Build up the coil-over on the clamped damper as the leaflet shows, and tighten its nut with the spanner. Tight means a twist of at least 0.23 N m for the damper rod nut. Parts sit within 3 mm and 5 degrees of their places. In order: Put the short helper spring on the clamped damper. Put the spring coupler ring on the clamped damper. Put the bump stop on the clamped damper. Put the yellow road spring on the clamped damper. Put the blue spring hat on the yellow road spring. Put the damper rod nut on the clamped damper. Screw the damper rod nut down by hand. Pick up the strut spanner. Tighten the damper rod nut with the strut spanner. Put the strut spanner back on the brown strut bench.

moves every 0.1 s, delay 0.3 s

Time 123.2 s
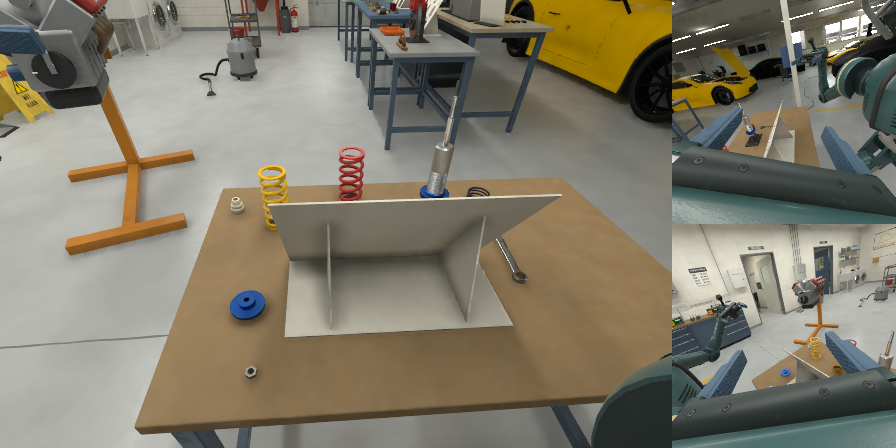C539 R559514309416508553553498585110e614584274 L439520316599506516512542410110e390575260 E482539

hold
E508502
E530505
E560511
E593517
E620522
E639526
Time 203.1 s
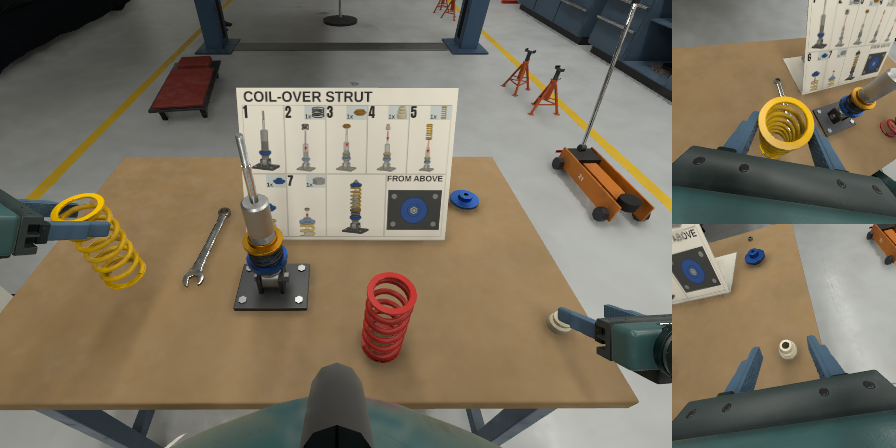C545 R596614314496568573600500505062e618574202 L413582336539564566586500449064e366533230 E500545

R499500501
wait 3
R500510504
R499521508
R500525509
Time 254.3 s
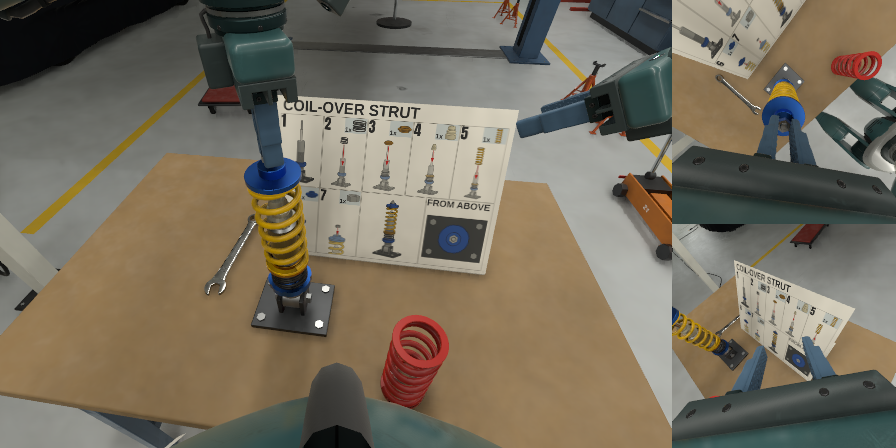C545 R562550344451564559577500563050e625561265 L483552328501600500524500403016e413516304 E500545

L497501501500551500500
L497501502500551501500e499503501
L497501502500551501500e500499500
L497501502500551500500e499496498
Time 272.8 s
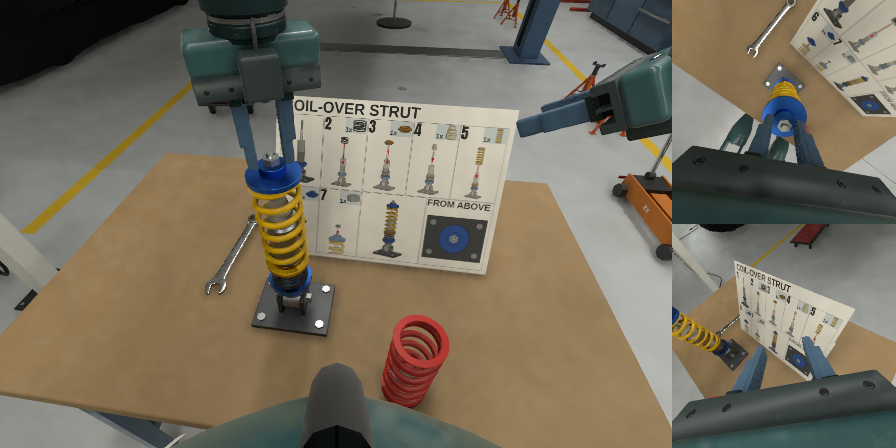C545 R562550344452564559577500563050e625562265 L482553328500600500591500541029e417492291 E500545

L501499500500470500500
L500500500
L500500500500499500500
L500500500500500500471
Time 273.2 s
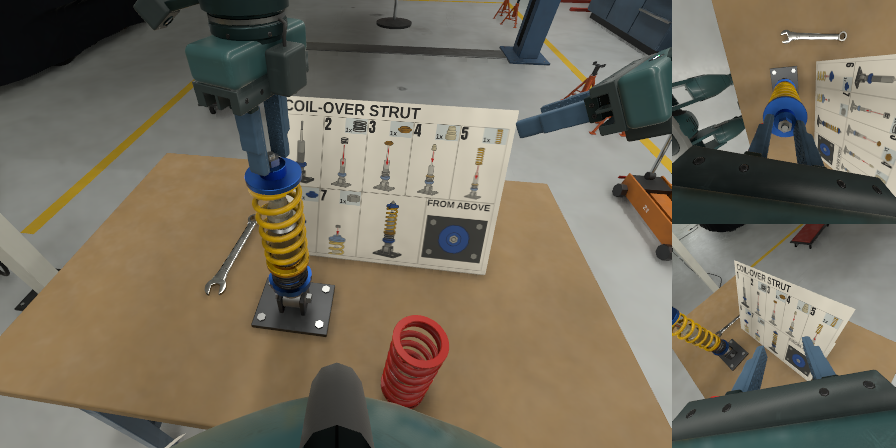C545 R562550344452564559577500563050e625562265 L483553328500600500538500593029e421485287 E500545

hold
hold
hold
L499500499500504500500
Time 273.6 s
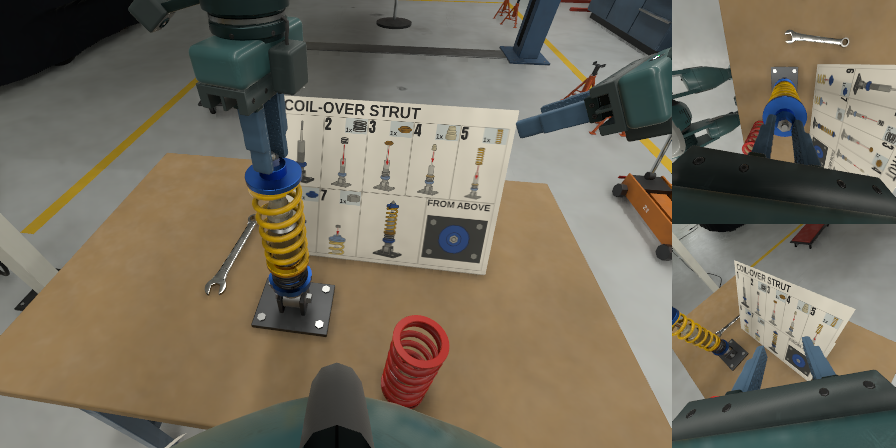C545 R562550344452564559577500563050e625562265 L483553328500600500537500593019e421485287 E500545

L499500499500522500500
L499500499500542500500
L499500499500552500500
L499500500500554500500
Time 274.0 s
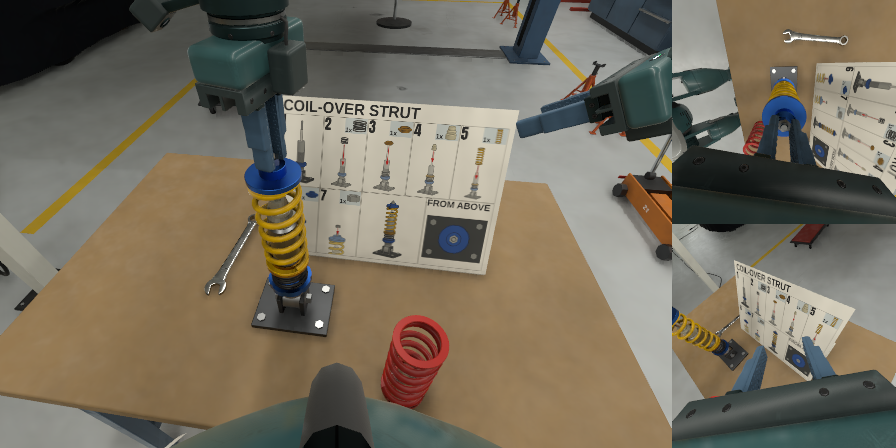C545 R562550344451564559577500563050e625562265 L483553328500600501549499587016e420486288 E500545

L499500500499553500500e494512508
L499500500499553500500
L499500500500553500500
L500500500500553500500
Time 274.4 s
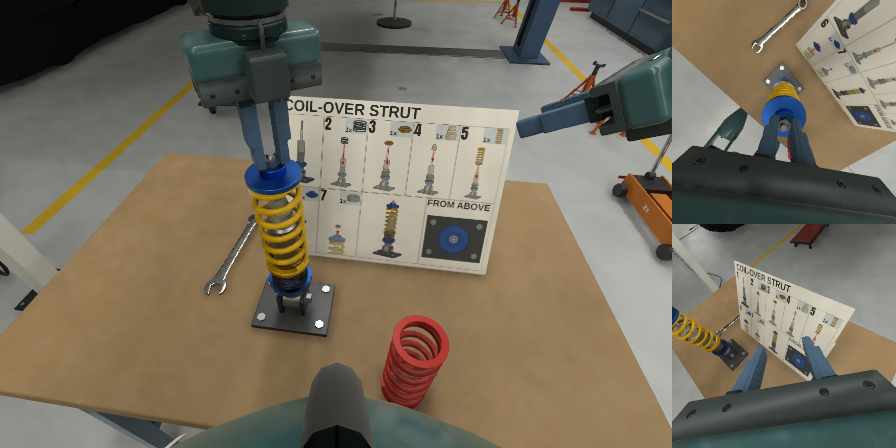C545 R562550344452564559577500563050e625562265 L483553328500600500597500526016e417492292 E500545

L500500500500553500500
L500500500500552500500e497511506
L500500500500553499500
L500500500500553499500
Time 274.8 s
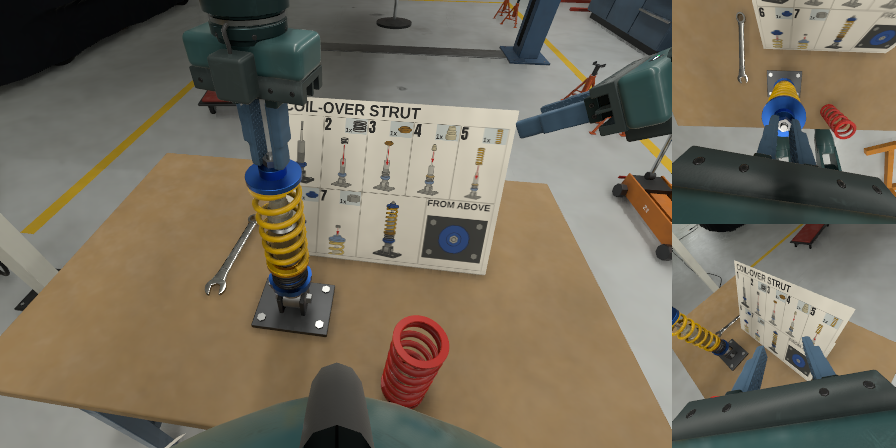C545 R562550344452564559577500563050e625562265 L483553328500600500590500457016e415497295 E500545

L500500500500553500500
L500500500499552500500e499510505
L500500500499552500500
L500500500500553500500
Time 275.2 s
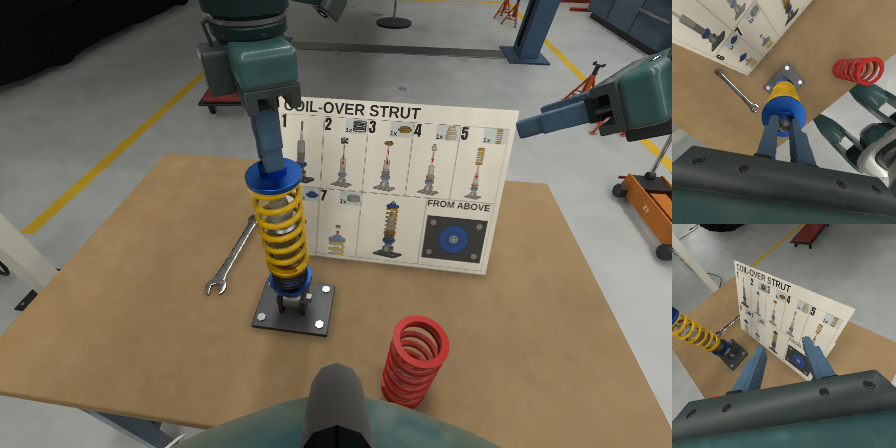C545 R562550344452564559577500563050e625562265 L483553328500600500531500405016e414503298 E500545

L500500499500553500500e499509504
L500500499499552500500
L500500499499553500500
L500500499499553500500
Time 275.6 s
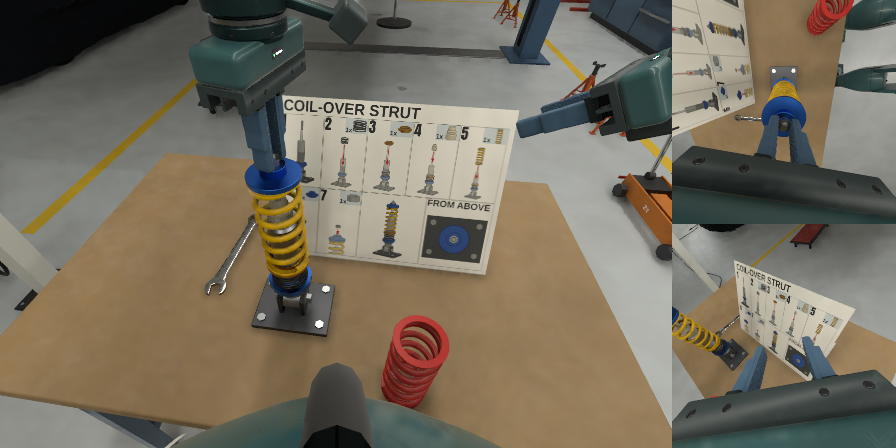C545 R562550344452564559577500563050e625562265 L483553328500600500453500412016e413508300 E500545

L499500499499553500500e500508503
L499500499499553500500
L499500499499553500500
L499500499499552500500
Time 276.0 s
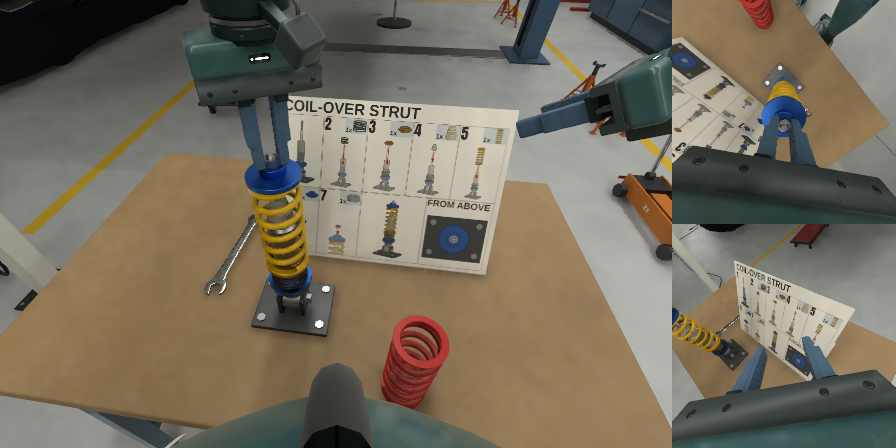C545 R562550344452564559577500563050e625562265 L483553328500600500404500472016e413512302 E500545

L499500499499552500500e500508503
L499500499499549500500
L499500499500531500500
hold
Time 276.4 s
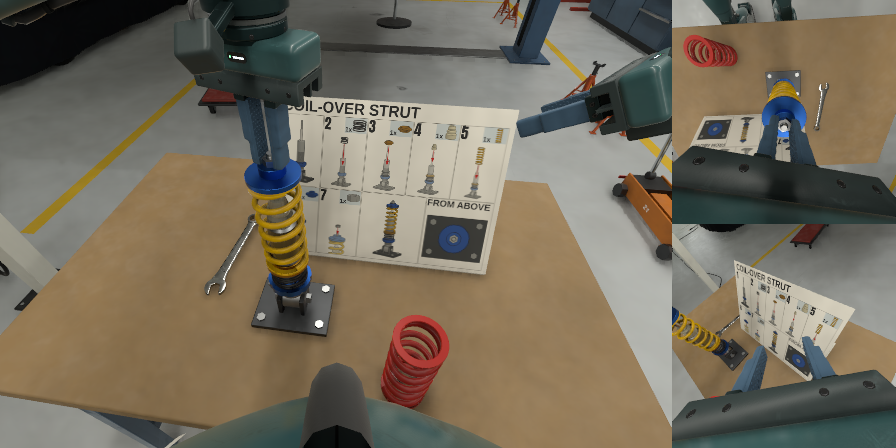C545 R562550344451564559577500563050e625562265 L483553328500600500413500550016e414516304 E500545

hold
L499500499499500500500
hold
hold
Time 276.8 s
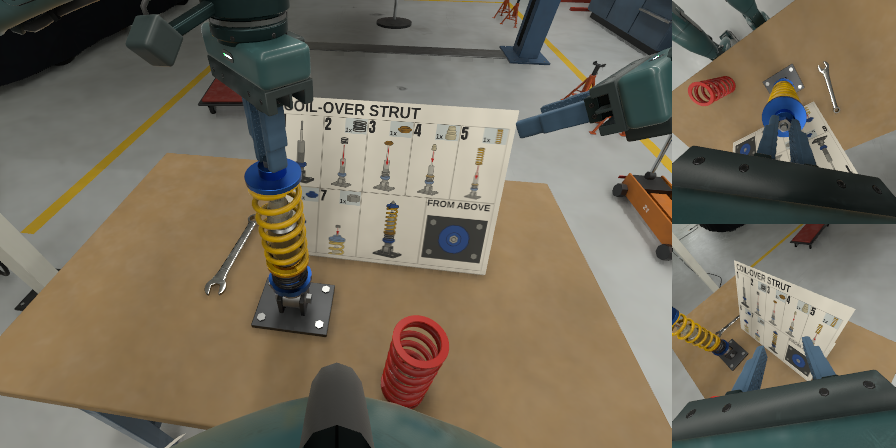C545 R562550344451564559577500563050e625562265 L483554328500600501438500578016e414518305 E500545

L499500499500499500513
hold
L499500500
L500500500499500500500
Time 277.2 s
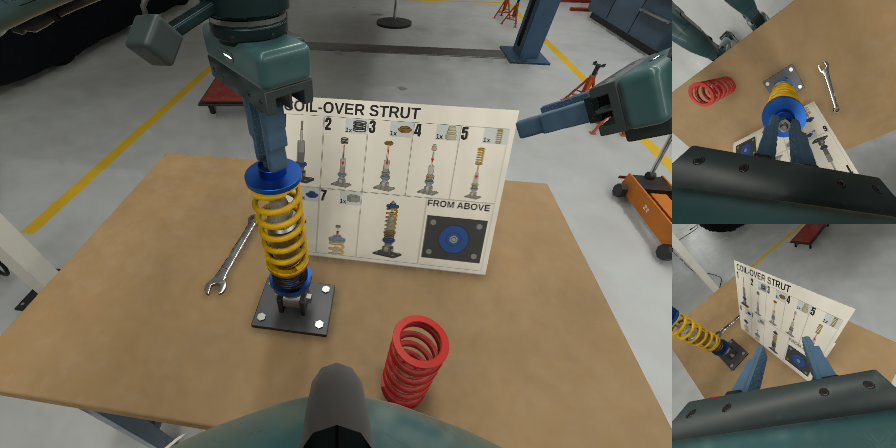C545 R562550344452564559577500563050e625562265 L483554328500600500438500579017e414518305 E500545

L500500500499497500500
L500500500500479500500
L500500500500460500500e499492497
L500500500500451500500
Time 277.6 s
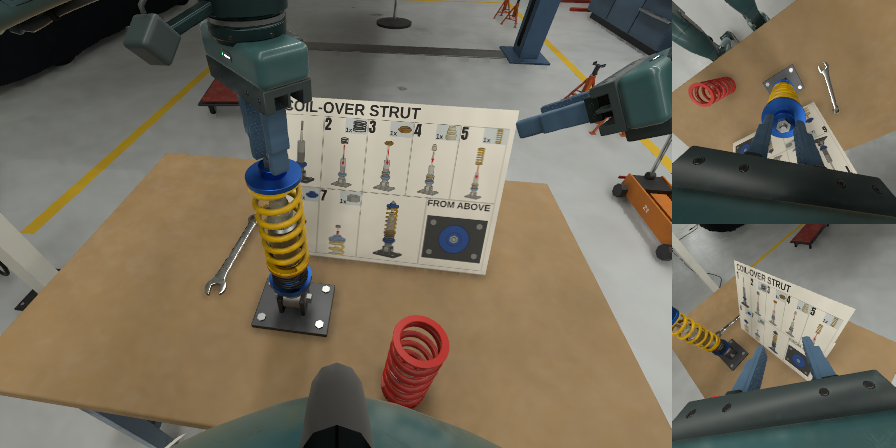C545 R562550344452564559577500563050e625562265 L483554328500600500438500578029e414518304 E500545

L500500500500450500500
L500500500500450500500e500490496
L500500500500450500500
L500500500500450500500
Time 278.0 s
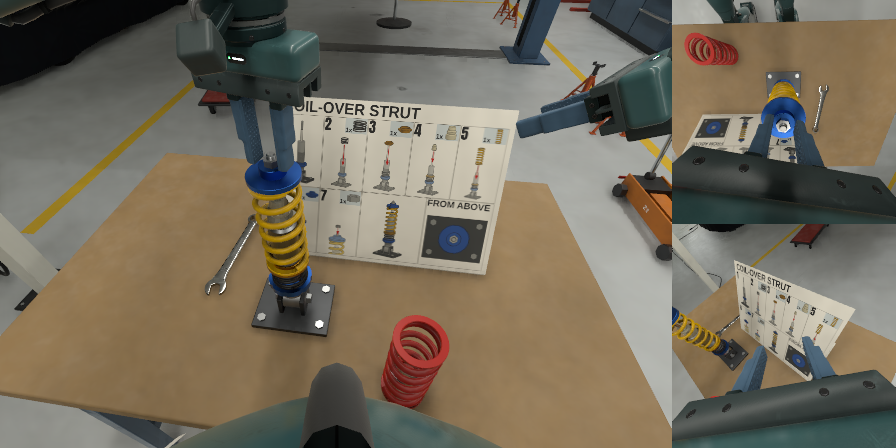C545 R562550344452564559577500563050e625562265 L482554328500600500402500520029e413515303 E500545

L500500500500450500500
L500500500500450500500e501489496
L500499500500451500500
L500500500500451500500
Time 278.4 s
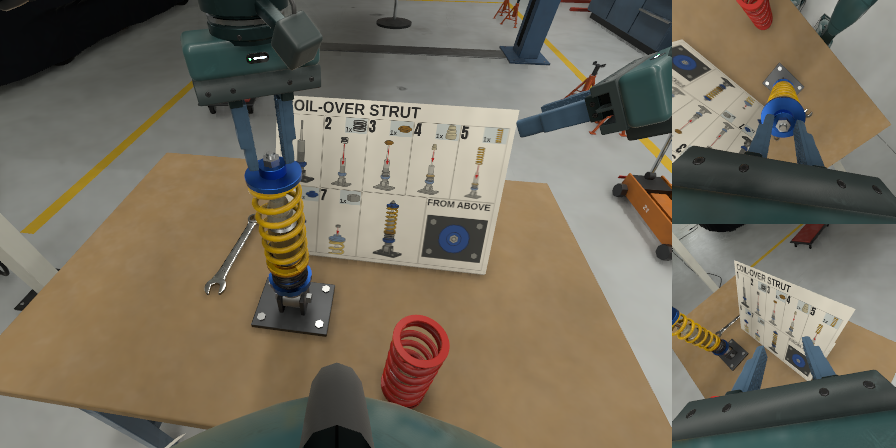C545 R562550344452564559577500563050e625562265 L483553328500600500411500455029e413512302 E500545

L500500500500450500500
L500500500500450501500e502488495
L501500500500450501500
L501500500500450500500
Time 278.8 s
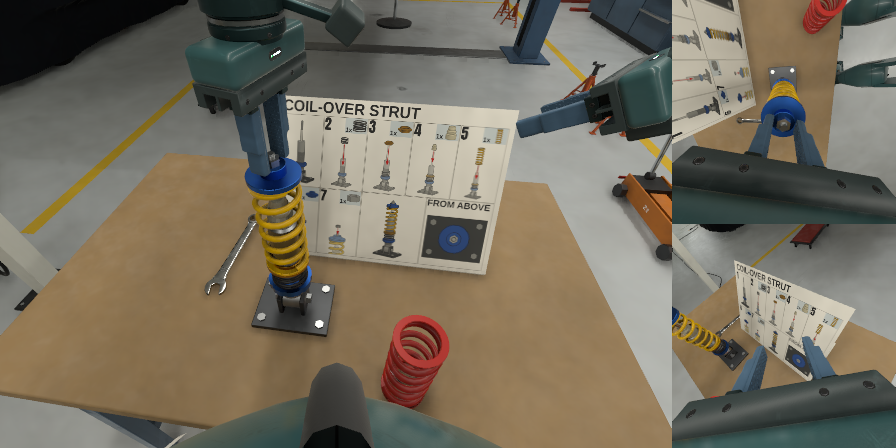C545 R562550344452564559577500563050e625562265 L482554328500600500475500403029e413507300 E500545

L500500500500450500500
L500500500500450500500e502487493
L500500500500450500500
L500499500501451500500
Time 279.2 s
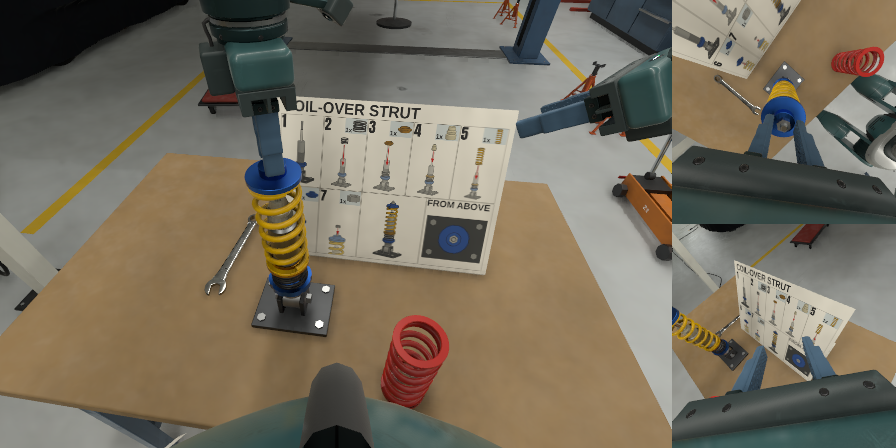C545 R562550344452564559577500563050e625562265 L483554328500600500540500409029e414504298 E500545

L500500500500451500500
L500500500500450501500e505487493
L500500500500453501500
L500500500500471500500
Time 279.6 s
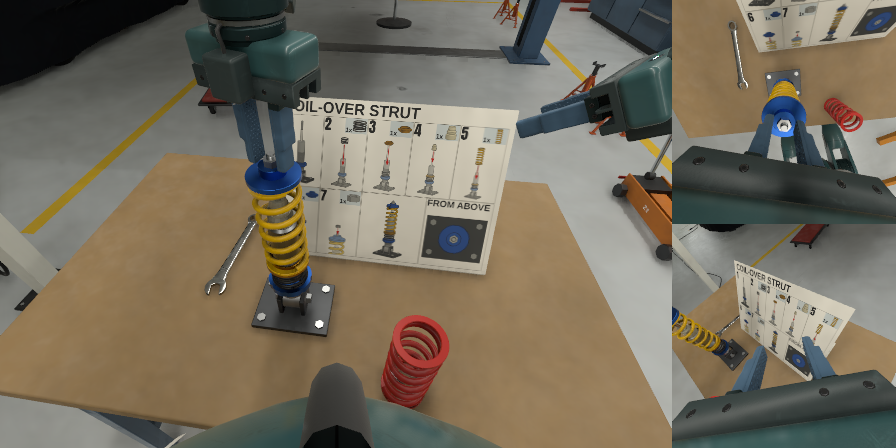C545 R562550344452564559577500563050e625562265 L483554328500600500592500461029e415498295 E500545

L500500500
L500500500500499500500
L500500500500500500497
hold
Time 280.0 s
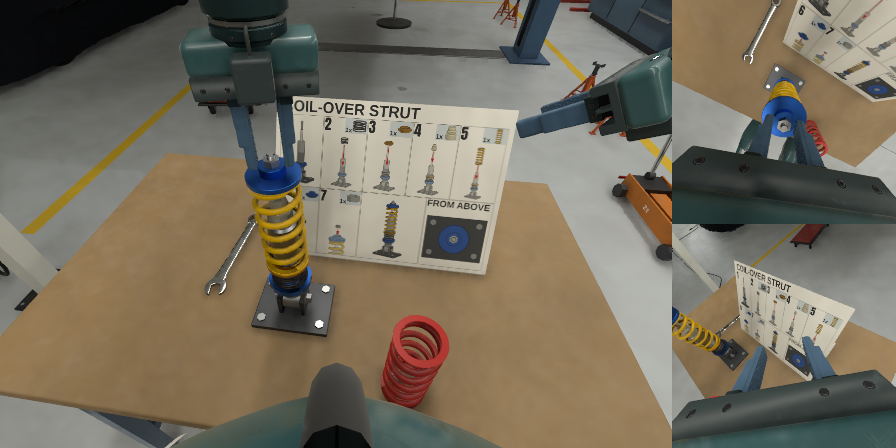C545 R562550344452564559577500563050e625562265 L483554328500600500599500515029e416494293 E500545

L500500500500500500497
hold
L500500500500500500497
hold
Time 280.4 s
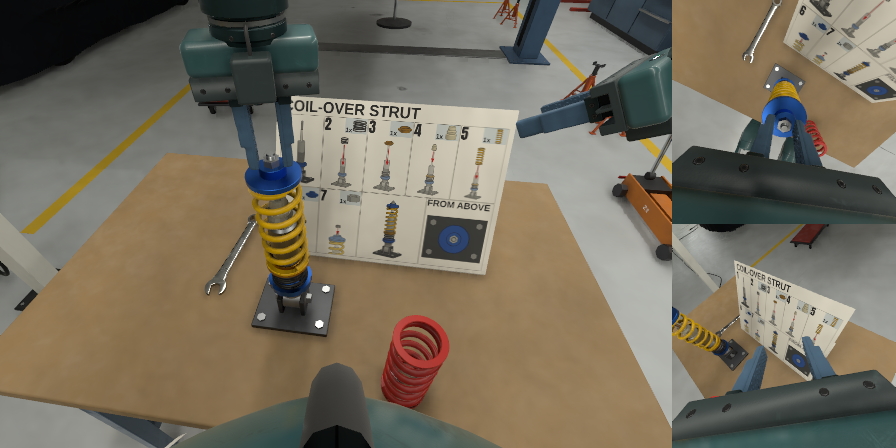C545 R562550344452564559577500563050e625562265 L483554328500600500599500515023e416494293 E500545

L500500500500501500497
hold
L500500500500500500497
hold
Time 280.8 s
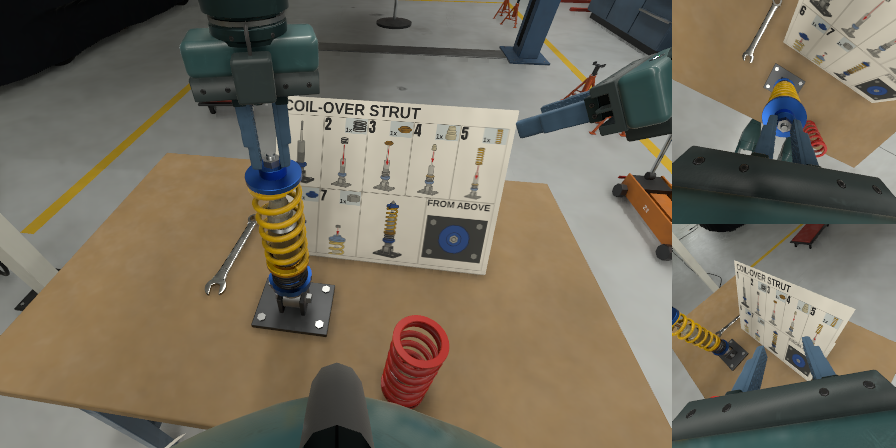C545 R562550344452564559577500563050e625562265 L483554328500600500599500515017e416494293 E500545

L500500500500503500500
L500500500500521500500
L499500500500540500500
L499500500500548500500e496509505
L500500500500550500500
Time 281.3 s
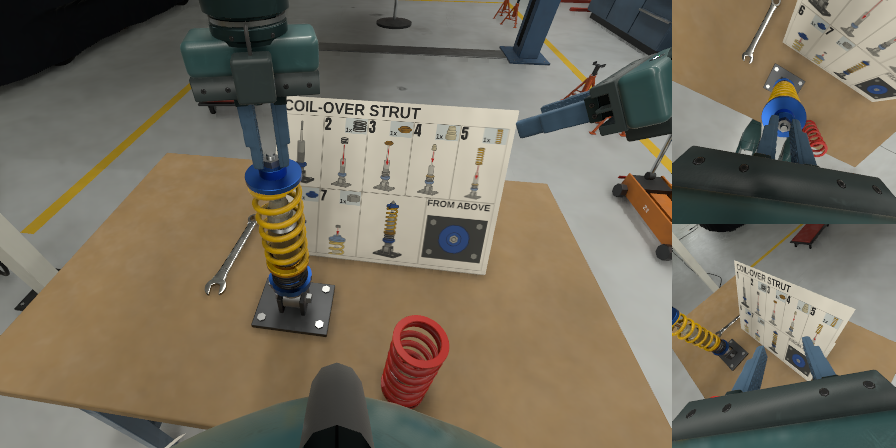C545 R562550344452564559577500563050e625562265 L483554328500600500599500513017e416494293 E500545

L500500499500550500500
L500500500500550499500
L500500500500550500500
L500500500500550500500e499509505
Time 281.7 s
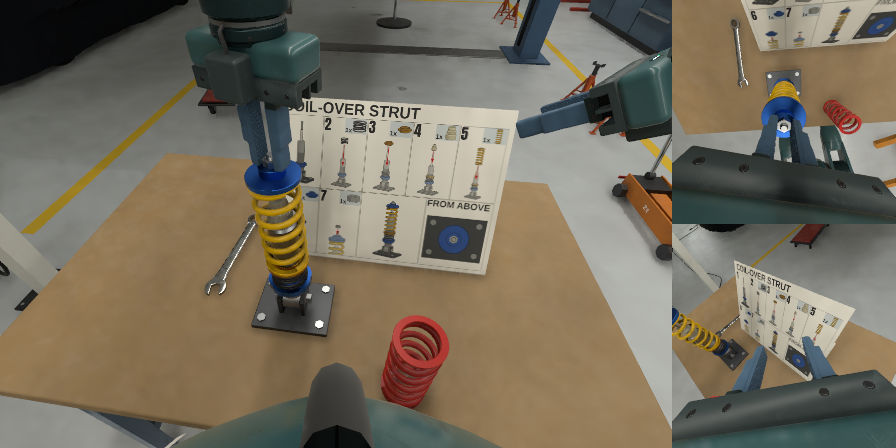C545 R562550344451564559577500563050e625562265 L483554328500600500585500448019e415499296 E500545

L500500500500551500508
L500500500500550500508
L500501500499550500508
L500501499499550500508e499509504
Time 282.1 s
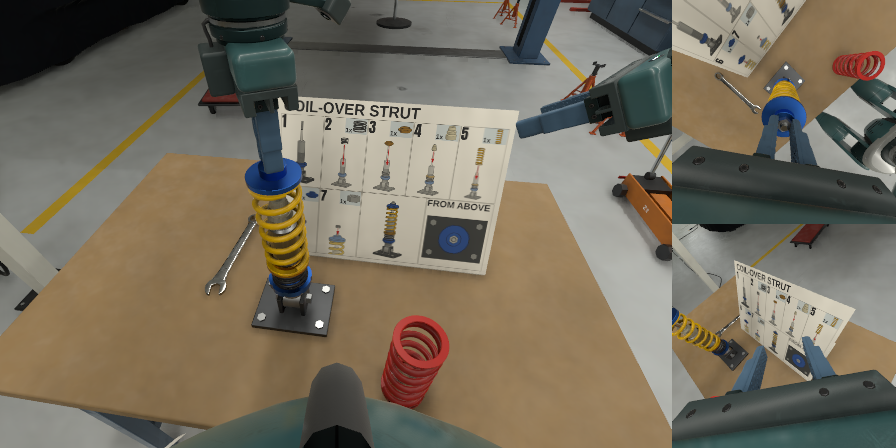C545 R562550344452564559577500563050e625562265 L483554328500600500526500404017e414504298 E500545

L500501499500551500500
L500500499500550500500
L499500500499550500508
L500500499499550500500e500508503
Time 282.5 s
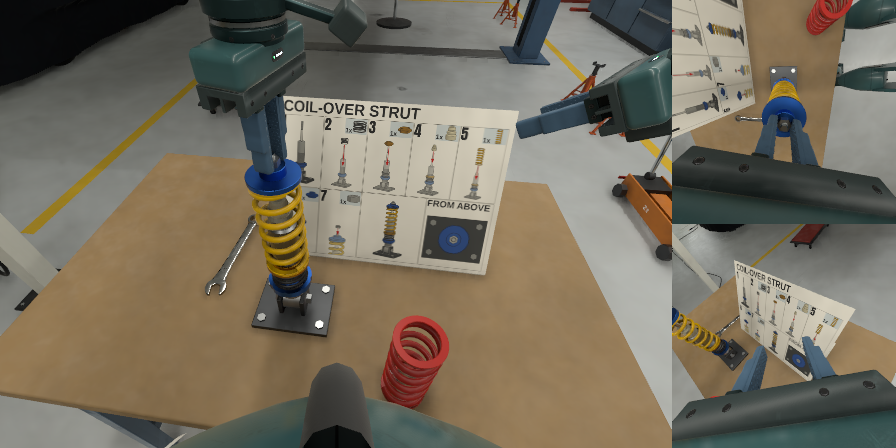C545 R562550344452564559577500563050e625562265 L483554328500600500452500412019e413509300 E500545

L500501499500550500508
L499501500500550500500
L499501500500550500500
L499500500500550500500e500506502
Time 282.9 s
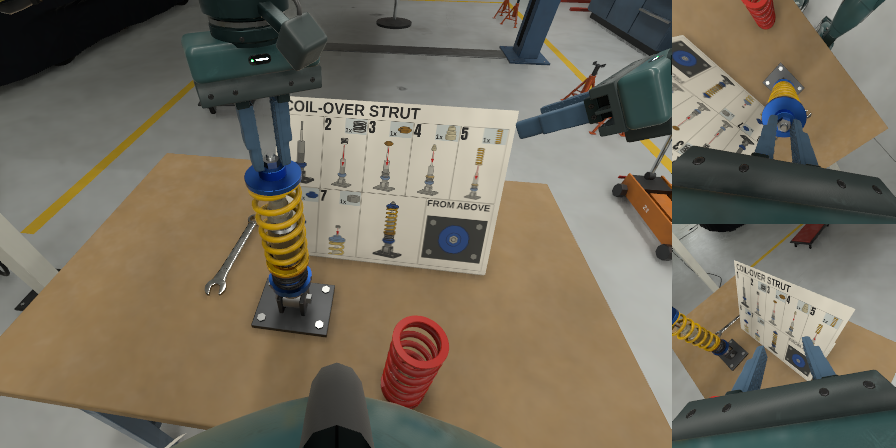C545 R562550344452564559577500563050e625562265 L483554328500600500405500469020e413513302 E500545

L499500500500550500497
L499500500500546501500
L499500500500529500500
hold
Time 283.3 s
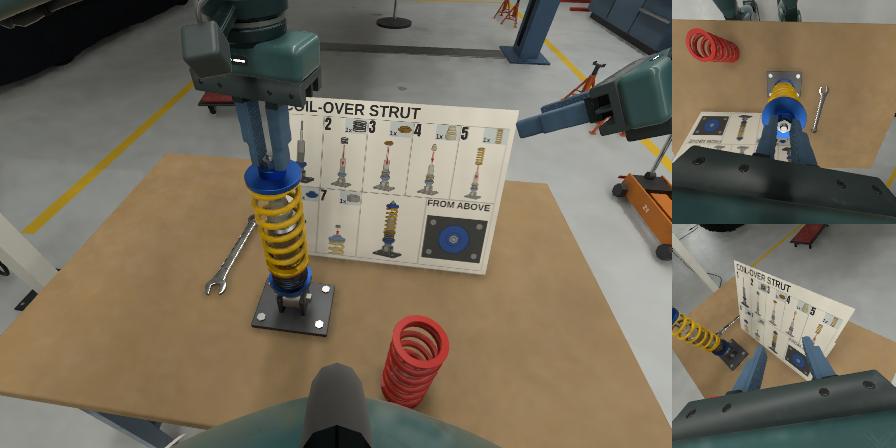C545 R562550344452564559577500563050e625562265 L483554328500600500415500552019e413517304 E500545

L500500501500501500508
hold
hold
hold
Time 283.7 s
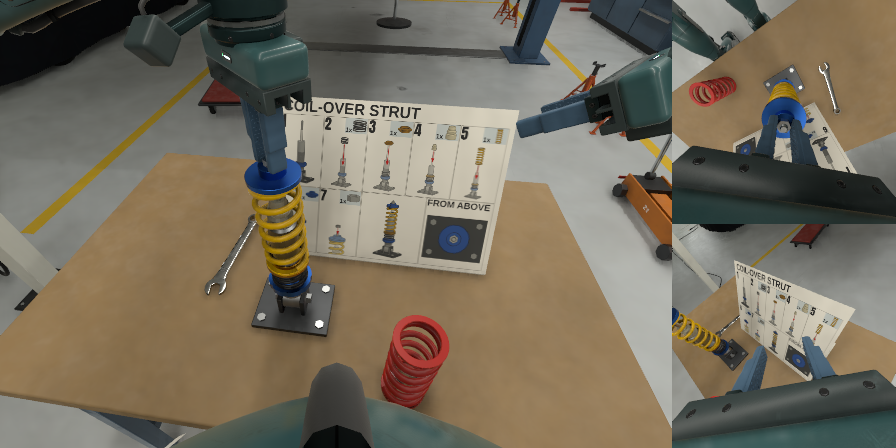C545 R562550344452564559577500563050e625562265 L483554328500600500438500578019e414519305 E500545

hold
L500500501501500500513
hold
L500500500500500500500
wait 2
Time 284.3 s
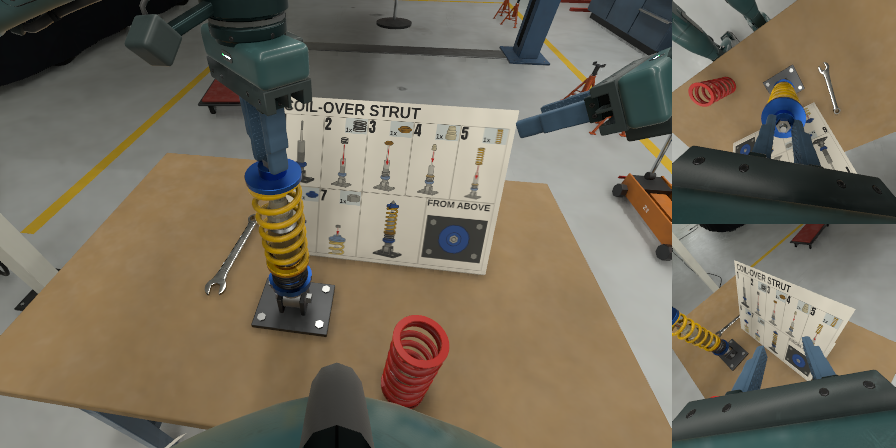C545 R562550344452564559577500563050e625562265 L483554328500600500438500578028e414519305 E500545

hold
L500487499
L498475500500499500518e503484496
L486475504500496500500e494479490
L473483509500492500500e483485486
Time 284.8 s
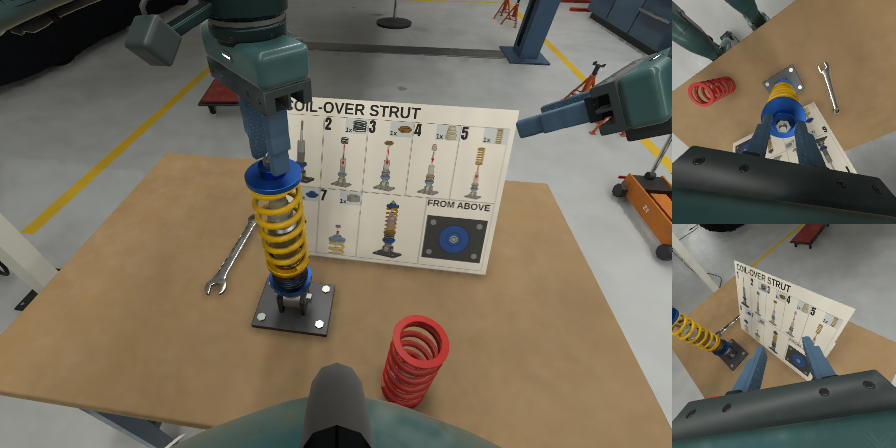C545 R562550344452564559577500563050e625562265 L482553328500600500438500578032e414518305 E500545

L461493513500488500500e476496486
L455503515500486500500e472506487
L454509515500486500500e472510487
L455515515500486501500e474513487
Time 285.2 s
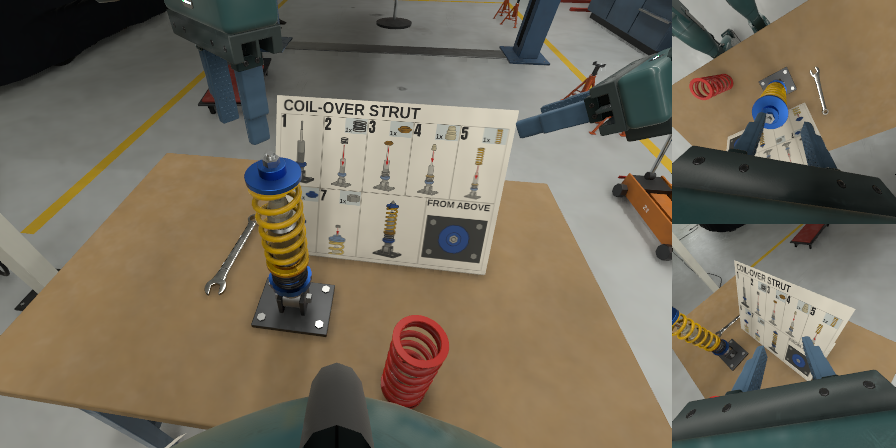C545 R562550344451564559577500563050e625562265 L474544331500600500431500573050e411512301 E500545

L460523515500486501500e477515488
L468532514500486500500e481516490
L478540511500488500500
L487546509500491501500
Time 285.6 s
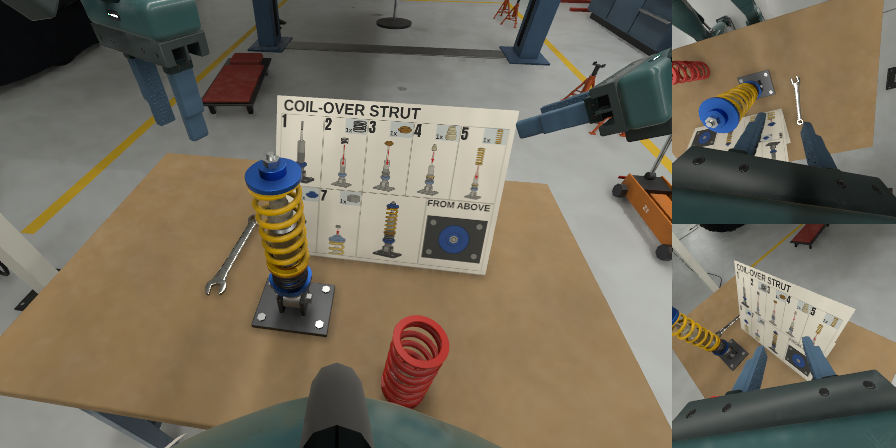C545 R562550344452564559577500563050e625562265 L454549338500600500417500556050e398516295 E500545

L495549507500493501500
L500550505500495500500
L501549505501495500500
L501549505501494500500
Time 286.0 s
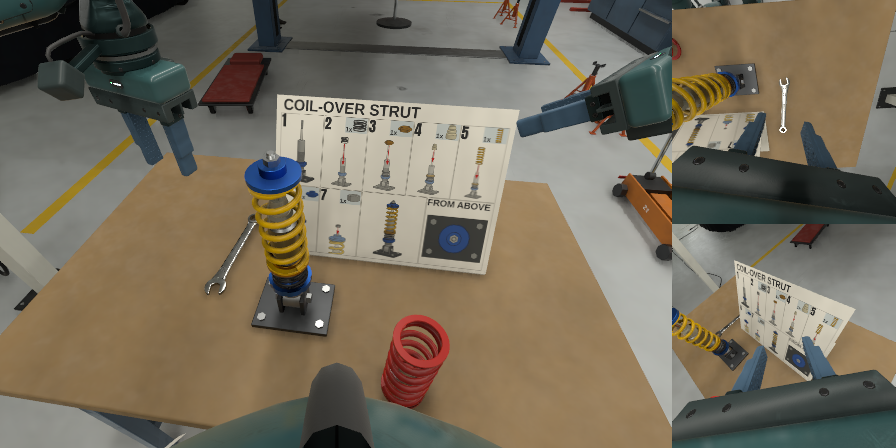C545 R562550344452564559577500563050e625562265 L446567343500600500409500541050e392523292 E500545

L501549505500495500500
L501549505500495500500
L502548505500495500500
L501545505500495500500
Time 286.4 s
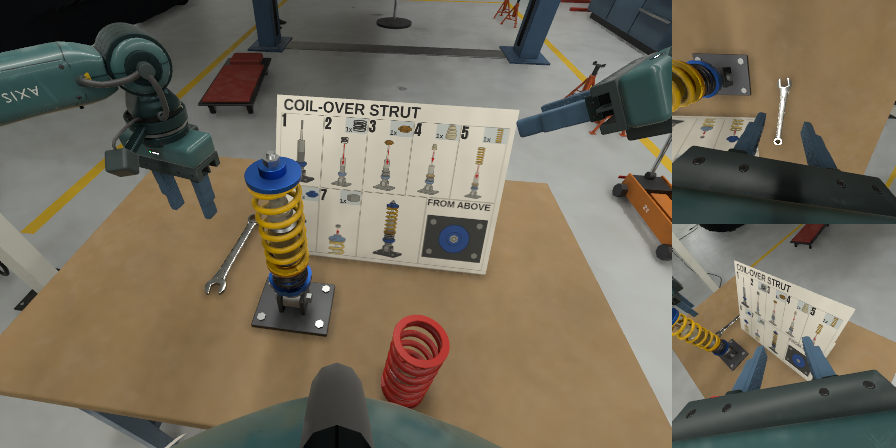C545 R562550344452564559577500563050e625562265 L446592345499600500406500533050e392535294 E500545

L501537504501496499500
L500526503501497499500
L500513501
hold
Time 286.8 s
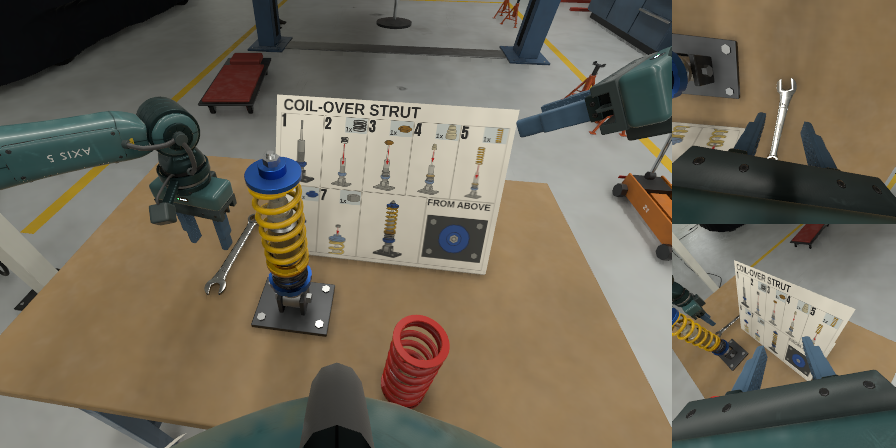C545 R562550344452564559577500563050e625561265 L447610347499600499404500526050e393542295 E500545

L500500500
hold
hold
hold
L501511506500500500488
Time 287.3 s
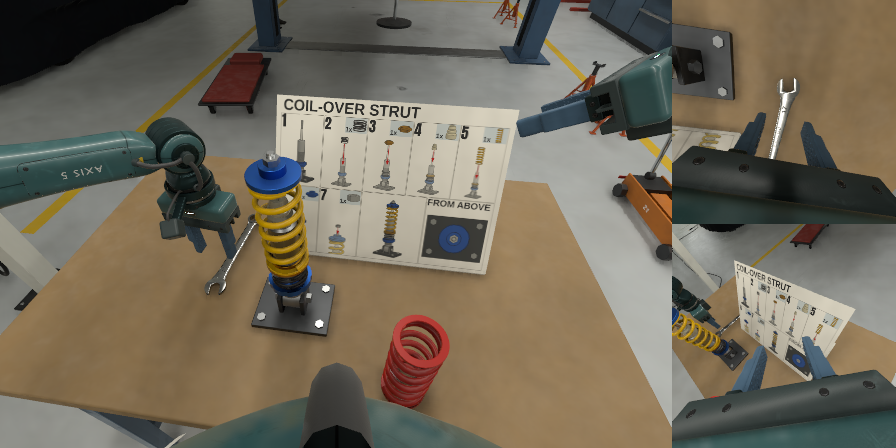C545 R562550344452564559577500563050e625562265 L447615348500600500403500525050e394545296 E500545

L503522511
L503527513
L502526512500501500500
L502521507
L501515502
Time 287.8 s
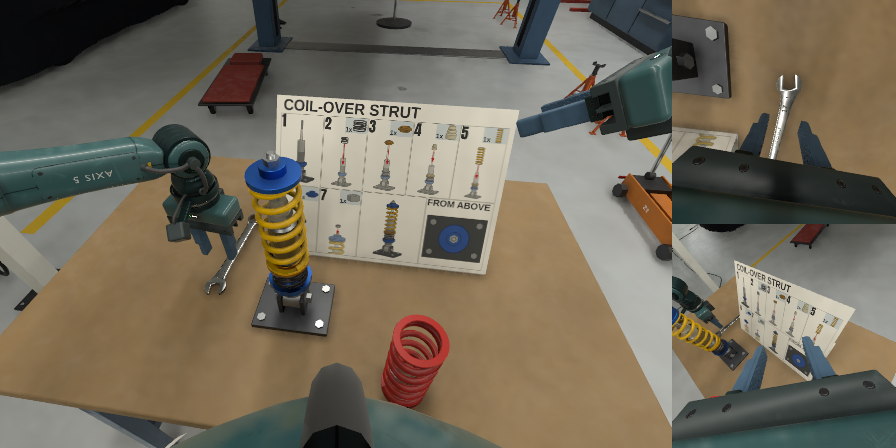C545 R562550344452564559577500563050e625562265 L447620350500600500403500525038e396548297 E500545

L500508500
L499503500
hold
L500500500500500501462
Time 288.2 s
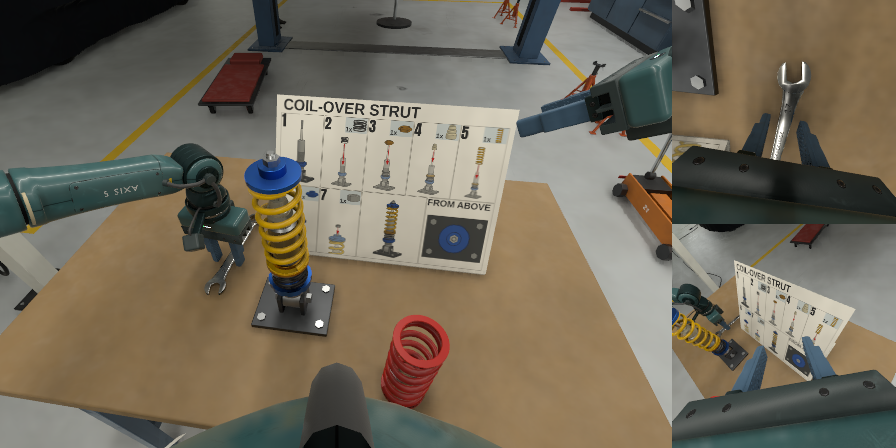C545 R562550344452564559577500563050e625561265 L448629354500600500403500526038e400552299 E500545

hold
L500499500500500500500
L500500500
hold
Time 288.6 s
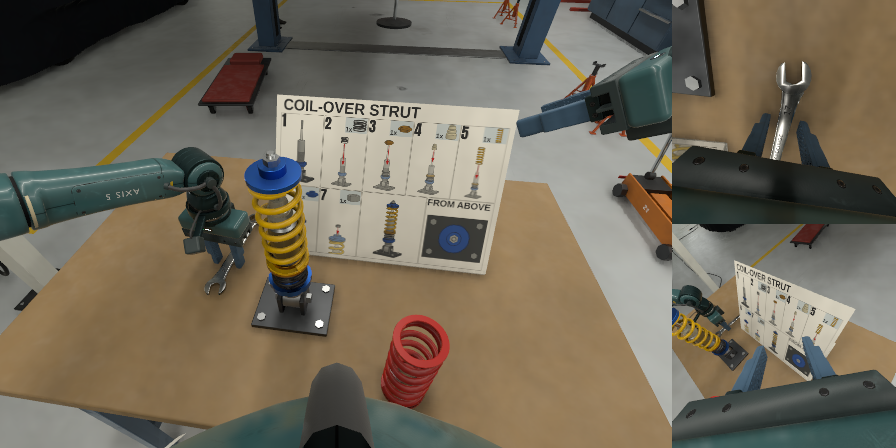C545 R562550344452564559577500563050e625562265 L448630354500600500403500526037e401553300 E500545

hold
hold
hold
L500486500500499500500
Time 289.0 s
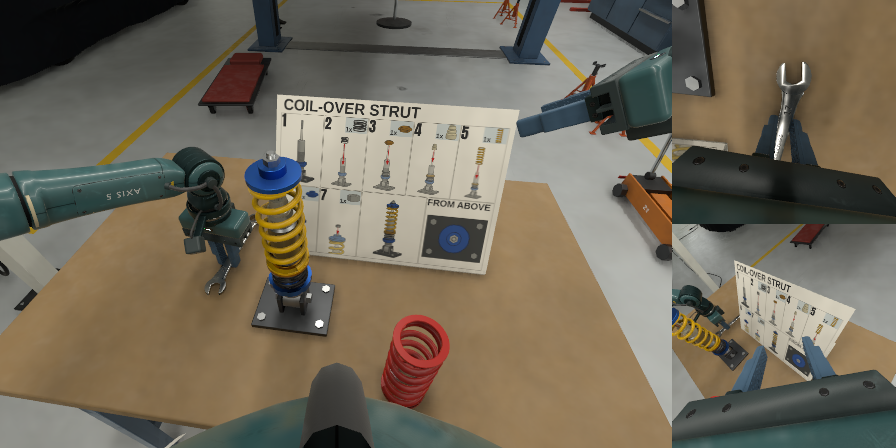C545 R562550344452564559577500563050e625562265 L448630354500600500403500526018e401553300 E500545

L500471500500498500500
L500460499500493500500
L500458496500487500500
L499459495500483500500
L499464494500482500500
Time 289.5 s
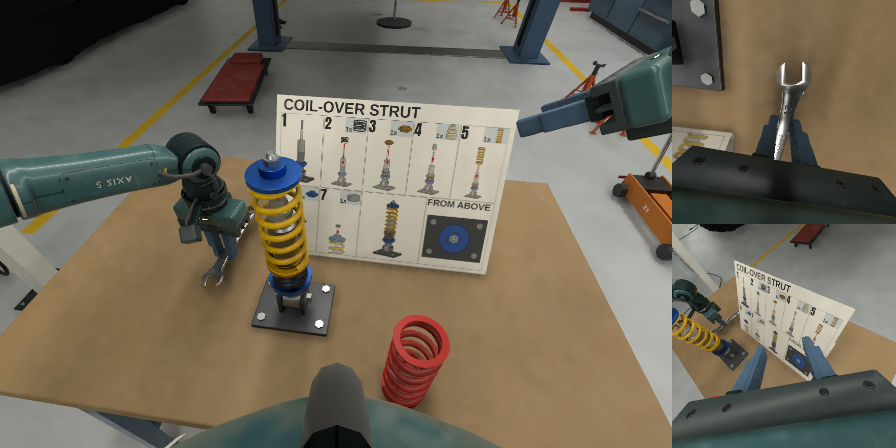C545 R562550344452564559577500563050e625561265 L448621353500600500403500523018e399550299 E500545

L499466495500482500500e494481497
L499466495500482500500e494483496
Re501498498 L499466495500483500500e496485496
L498467494500483500500
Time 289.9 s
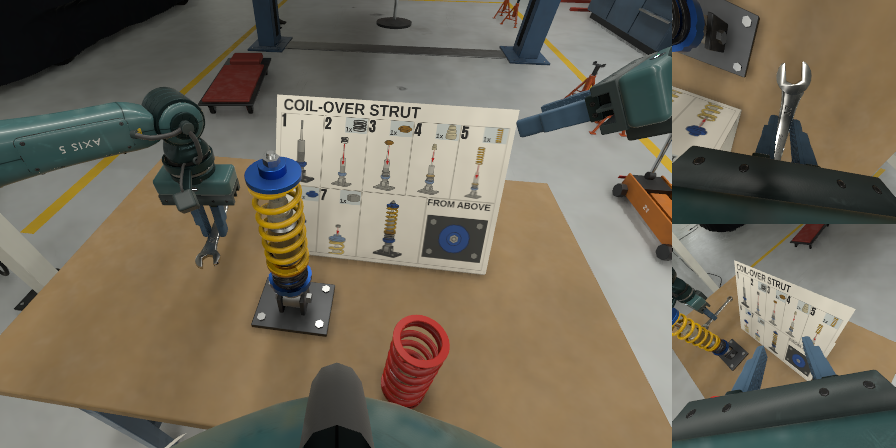C545 R562550344451564559577500563050e625562265 L448604351500600500400500497018e396542297 E500545

L498466495500482500500
L499465495500482500500
L500466495500482500500
L499466495500482500500
